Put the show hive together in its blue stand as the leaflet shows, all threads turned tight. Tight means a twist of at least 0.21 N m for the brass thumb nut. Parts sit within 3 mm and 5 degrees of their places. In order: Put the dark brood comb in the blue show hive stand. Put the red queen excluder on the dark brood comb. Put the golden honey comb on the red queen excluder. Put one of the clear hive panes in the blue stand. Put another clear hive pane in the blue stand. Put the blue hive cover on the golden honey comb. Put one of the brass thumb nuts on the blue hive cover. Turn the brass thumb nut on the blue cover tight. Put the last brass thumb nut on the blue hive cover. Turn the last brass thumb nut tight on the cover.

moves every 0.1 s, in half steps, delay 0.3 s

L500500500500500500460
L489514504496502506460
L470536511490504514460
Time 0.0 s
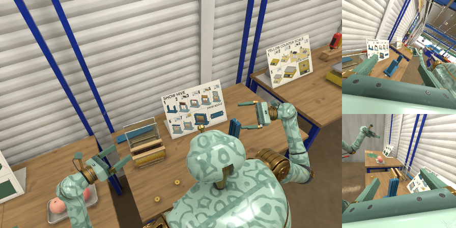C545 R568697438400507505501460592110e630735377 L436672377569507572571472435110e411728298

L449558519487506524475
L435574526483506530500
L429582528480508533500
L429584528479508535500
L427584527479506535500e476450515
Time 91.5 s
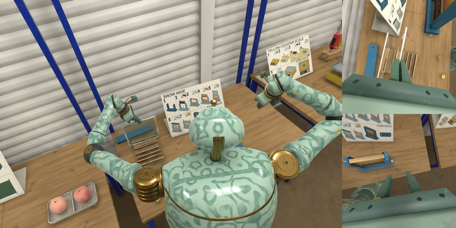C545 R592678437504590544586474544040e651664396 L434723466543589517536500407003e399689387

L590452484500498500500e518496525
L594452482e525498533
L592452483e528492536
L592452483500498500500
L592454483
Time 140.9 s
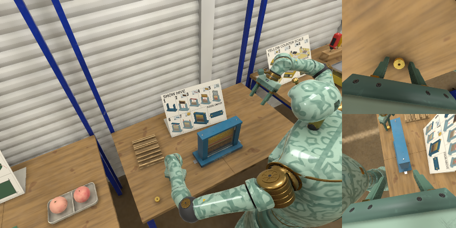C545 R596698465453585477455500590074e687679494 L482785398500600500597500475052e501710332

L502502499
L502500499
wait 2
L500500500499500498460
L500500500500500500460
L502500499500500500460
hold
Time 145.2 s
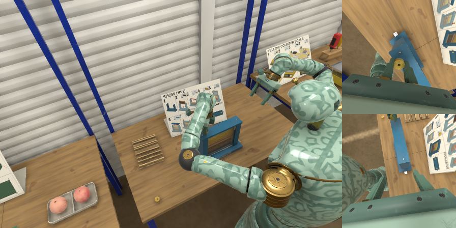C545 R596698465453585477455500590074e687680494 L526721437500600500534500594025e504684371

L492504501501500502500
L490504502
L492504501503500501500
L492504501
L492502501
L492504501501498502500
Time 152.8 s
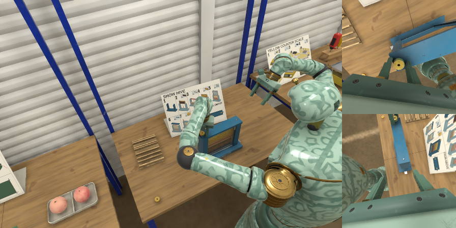C545 R596698465453585477455500590074e687680494 L521727438498600502600502494036e502677368

L500500500499394498500
L500500500500392500500
L502500499500392500500
L502500499502394499500
L500498500502394499500
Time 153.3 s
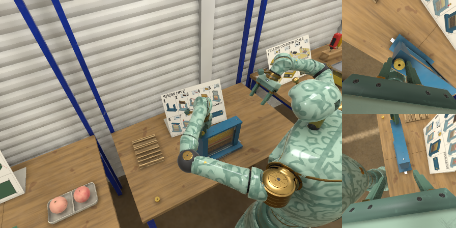C545 R596698465453585476455500590074e687679494 L521727438499600502557499582036e503683368

L502500499499392498500e501504502
L502500499499392498500e498492501
L500498500500392500500
L500498500500392500500e500502500
L499500498501394497500
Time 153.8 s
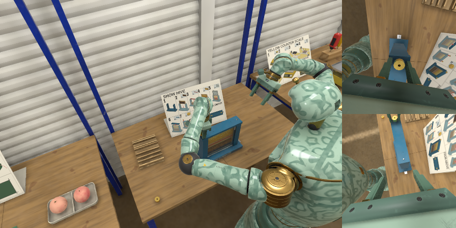C545 R596698465453585477455500590074e687679494 L521727438498600502459497591036e503688369

L499498498501394497500
L502500499499392498500
L502500499500410500500
L500500500500440500500
L500498500500468500500
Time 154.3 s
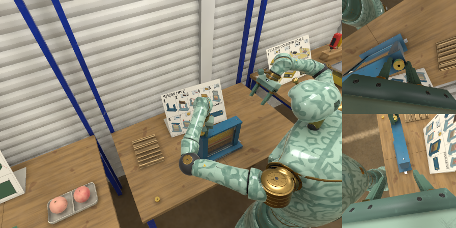C545 R596698465453585476455500590074e687679494 L521727438498600502401498513036e504690369

hold
hold
hold
hold
hold
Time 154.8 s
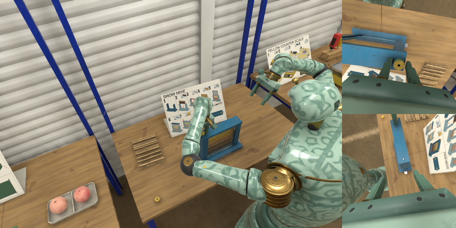C545 R596698466453585476455500590074e687679494 L521727438498600502407499464036e505693370

L501498497
hold
hold
L502498499500500500464
hold
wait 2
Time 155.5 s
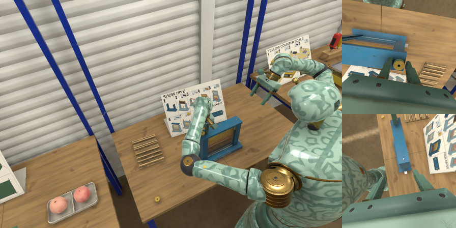C545 R596698465453585476455500590074e687679494 L521727438498600502407499464036e504693370

hold
L502500499500516500500
L502500499500542500500
L502500499500568500500
L502500499500588500500
L502500499501598502500
L502500499499602503500
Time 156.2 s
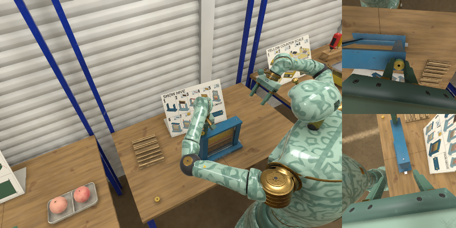C545 R596698465453585476455500590074e687679494 L521727438498600502402498478025e504692370

L502500499499604503500
L502500499499604503500
L504500499499602503500
L504500499501602502500
L504500499501604502500
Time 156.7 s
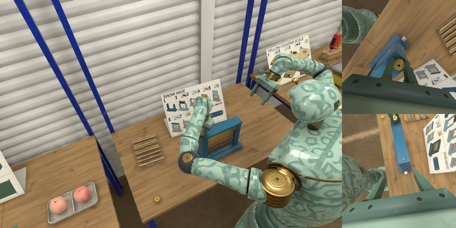C545 R596698465453585476455500590074e687679494 L521727438499600502423498563025e503685369

L503500497501604502500
L503500497501602502500
L503500497499602503500
L503500497499602503500
L503500497499602503500
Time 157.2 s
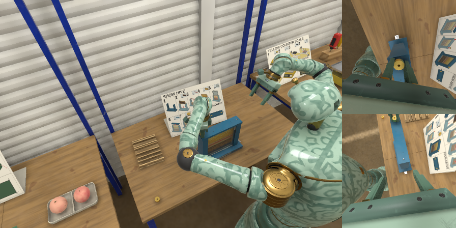C545 R596698466453585476456500590074e687679494 L521727438499600502509498600025e502679368

L503500497498604501500
L502500495498604501500e502486499
L502500495499602503500
L502500495499602503500
L502500495499602503500
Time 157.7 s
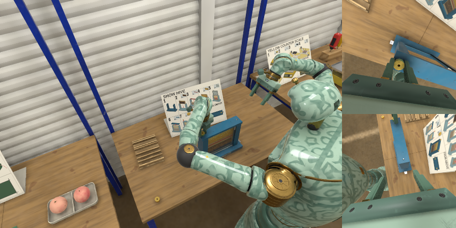C545 R596698466453585476455500590074e687679494 L521727438498600502587500549025e503673368

L502500495499602503500
L502500495499604503500
L502500495497604503500
L500500496497602503500
L500500496499602503500
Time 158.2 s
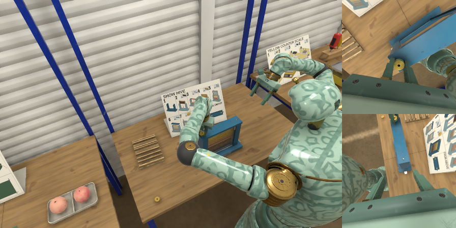C545 R596698466453585476455500590074e687679494 L521727438499600503590502456025e503669367

L500500496499602503500
L500500496499602503500
L500500496499604503500
L500500496499604503500e502492499
L501500497499602503500
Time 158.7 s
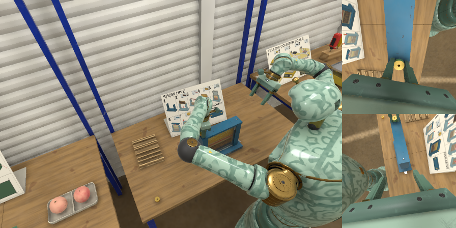C545 R596698466453585476455500590074e687679494 L521727438498600502514502401025e504664368

L501500497499602503500
L501500497499592503500
L501500497498574501500
L501500497499548503500
L501498497499522503500
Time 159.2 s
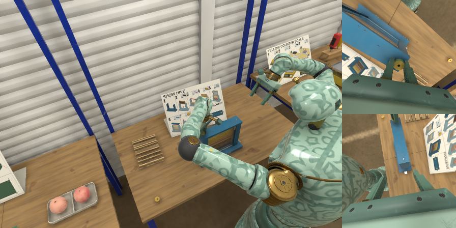C545 R596698465453585476455500590074e687679494 L521727438499600503421500439025e505661368

hold
hold
L501498497498498501511
hold
hold
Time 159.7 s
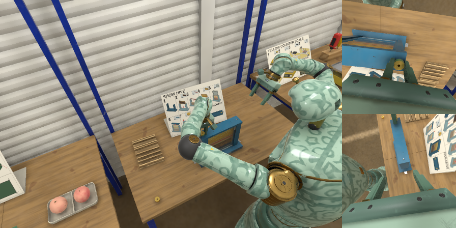C545 R596698466453585476455500590074e687679494 L521727438498600503406499466025e505660368

hold
L500500500500490500500
L500500500500454500500
L499500498500418500500
L502498499502402499500
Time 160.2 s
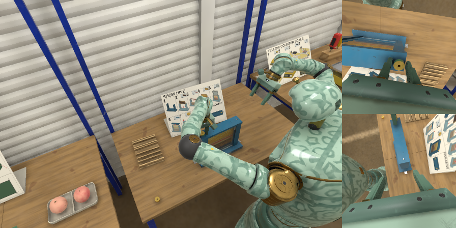C545 R596698465453585476455500590074e687679494 L521727438498600502406499465036e505660368

L500498500502400499500
L499500498500400500500
L502500499500398500500
L502498499502398499500e494516496
L500498500502400499500
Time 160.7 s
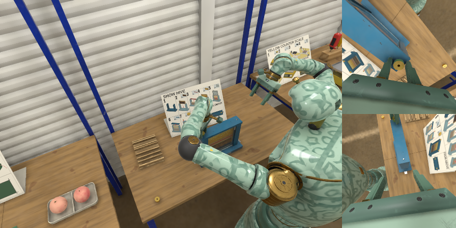C545 R596698465453585476455500590074e687679494 L521727438498600502461501408036e504663368

L500500500502400499500
L502500499500400500500
L501498497500400500500
L501498497502400499500
L500500500502400499500
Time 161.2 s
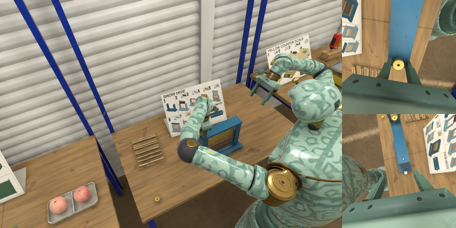C545 R596698466453585476455500590074e687679494 L521727438498600502544502410036e504666368

L500500500500400500500
L500500500500400500500
L500500500502400499500e496526500
L500498500502400499500
L501498497500400500500
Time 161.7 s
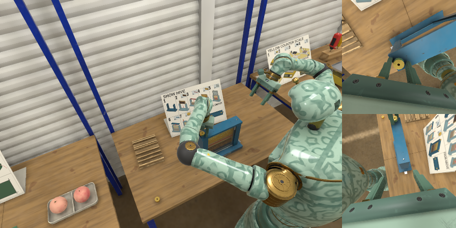C545 R596698465453585476455500590074e687679494 L521727438498600502599502485036e503669368

L502498499500400500500
L502500499502400499500
L500500500502398499500
L499500498499398498500
L501500497499400498500
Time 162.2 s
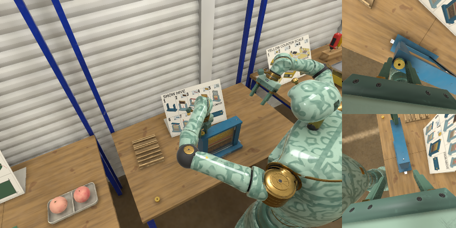C545 R596698465453585477455500590074e687680494 L521727438498600501570500572036e502675368

L500498500500400500500
L500498500502400499500
L502500499502400499500
L501500497500400500500
L500500500499406498500
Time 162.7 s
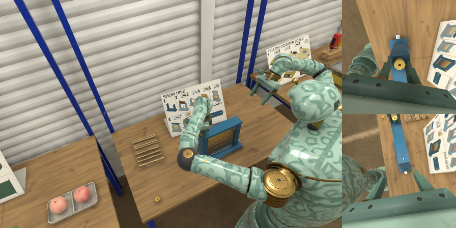C545 R596698465453585476455500590074e687680494 L521727438498600502481498598036e502680368

L500500500499430498500
L502500499500456500500
L502500499500480500500
hold
L500498500500500500500
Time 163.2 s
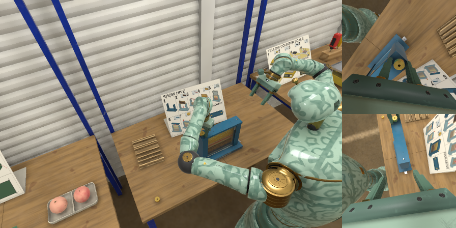C545 R596698466453585476455500590074e687680494 L521727438498600502411498546036e503686369

hold
L501500497500500500464
hold
L502498499
hold
L502498499500506500500
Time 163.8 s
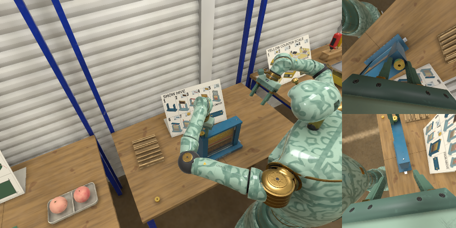C545 R596698466453585476455500590074e687680494 L521727438498600502409498541026e503686369

L502498499500528500500
L502498499500554500500e499494498
L501498497500580500500
L503498497501596502500
L503498497499600503500
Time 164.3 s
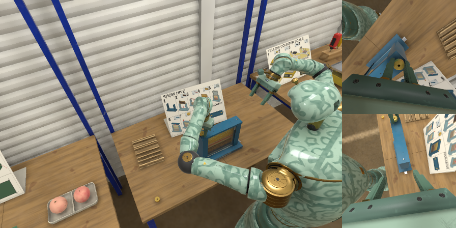C545 R596698465453585476455500590074e687680494 L521727438498600502416498554025e503685369

L503498497499602503500
L503498497499602503500
L503498497499602503500
L503498497498602501500
L503498497498602501500
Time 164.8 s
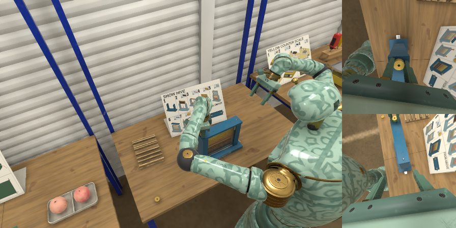C545 R596698466453585476456500590074e687680494 L521727438498600502501498600025e502679368

L503498497499602503500
L503498497499602503500
L502498495498602501500
L502498495498602501500
L502498495499602503500
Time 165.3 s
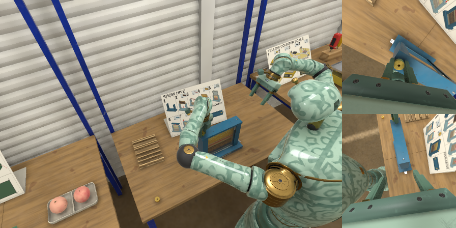C545 R596698466453585476455500590074e687679494 L521727438498600502577500564025e502674368

L502498495499602503500e503488501
L502498495497602503500
L502498495499602503500
L502498495499602503500
L500498496499602503500
